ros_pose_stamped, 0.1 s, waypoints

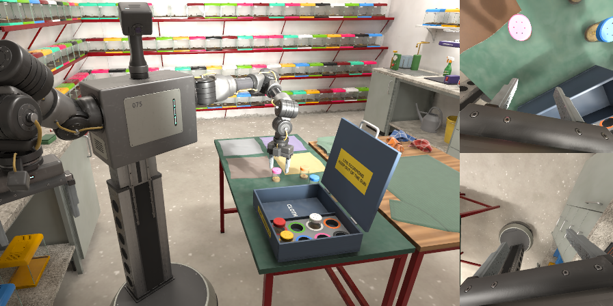R 474 -449 439, 0 0 -100, 0 -100 0, 110. L 278 528 132, 0 0 -100, 98 19 0, 70. Base. Camera 1059 -509 799, -67 62 -42, 68 73 0
right_pose: {position: {x: 0.4739, y: -0.4491, z: 0.4389}, orientation: {x: -1.000, y: 0.000, z: 0.000, w: 0.001}}
right_gripper: {position: 0.1100}
left_pose: {position: {x: 0.2785, y: 0.5282, z: 0.1323}, orientation: {x: 0.635, y: 0.772, z: -0.001, w: 0.001}}
left_gripper: {position: 0.0698}
base: {forward: 0.0000, left: 0.0000, turn_left: 0.000}

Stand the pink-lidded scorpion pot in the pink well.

right_pose: {position: {x: 0.4731, y: -0.4494, z: 0.4393}, orientation: {x: -1.000, y: 0.000, z: 0.000, w: 0.000}}
left_pose: {position: {x: 0.2266, y: 0.5837, z: 0.1293}, orientation: {x: 0.594, y: 0.805, z: -0.001, w: 0.000}}
base: {forward: 0.0000, left: 0.0000, turn_left: -0.001}
